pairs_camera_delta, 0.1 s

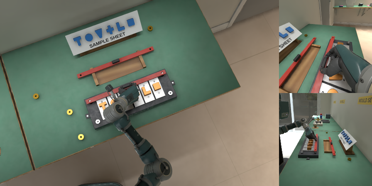R -62 -34 1471, -23 -34 91, 93 -36 10, 22, tips 15 20 124, 15 69 125, 7 45 63, -10 42 56, -22 42 51. Base. Camera 1485, 0 -27 -96

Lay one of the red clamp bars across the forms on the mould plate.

position x=+0 y=+2 z=+6 grip=-16 thumb thumb_x=+2 thumb_y=+19 thumb_z=-4 index index_x=+3 index_y=-17 index_z=-5 middle middle_x=+0 middle_y=+0 middle_z=+0 ring ring_x=+0 ring_y=+0 ring_z=+0 little little_x=+1 little_y=-1 little_z=+1 | base forward=+0 left=+0 turn_left=+0.0
